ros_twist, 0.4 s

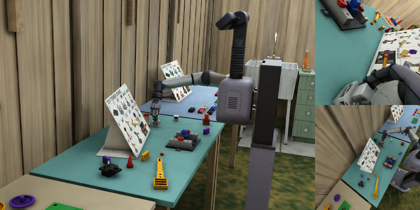R 503 -189 52, 0 0 -100, -7 100 0, 19, tips 13 21 104, 20 53 105, 5 53 105, -8 34 52. Base. Camera -130 1742 651, 30 -92 -25, -95 -32 4

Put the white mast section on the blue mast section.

twist: {linear: {x: -0.012, y: -0.003, z: 0.076}, angular: {x: 0.00, y: 0.00, z: 0.03}}
gripper: {position: 0.004}
thumb: {thumb_x: 0.000, thumb_y: 0.000, thumb_z: 0.000}
index: {index_x: 0.000, index_y: 0.000, index_z: 0.000}
middle: {middle_x: 0.000, middle_y: 0.000, middle_z: 0.000}
ring: {ring_x: 0.000, ring_y: 0.000, ring_z: -0.005}
cmd_vel: {linear: {x: 0.000, y: 0.000}, angular: {z: 0.000}}
